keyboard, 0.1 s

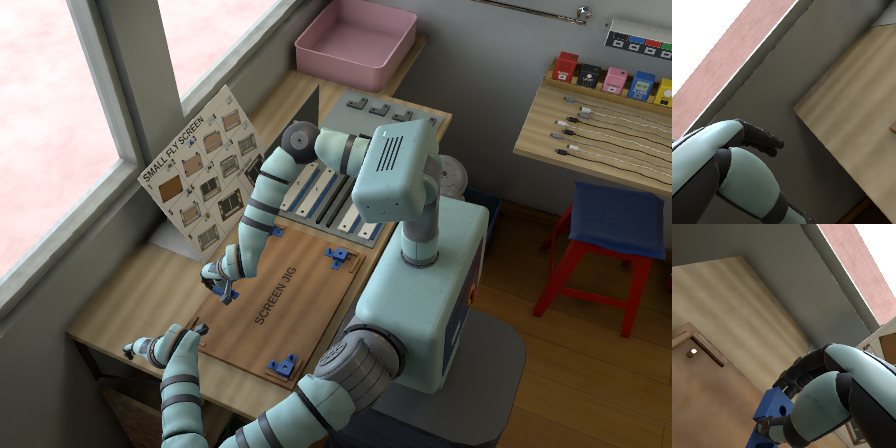R -286 1280 921, 5 99 9, -87 0 50, 27, tips 13 18 105, 18 57 105, 4 59 105. L -401 1255 706, -9 99 5, 91 10 -41, 81, tips 13 10 103, 18 -89 104, 3 -90 105. Base. Camera 1384, 0 75 66, 100 0 0

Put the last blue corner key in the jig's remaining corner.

R> x15 B 0 21 0.0
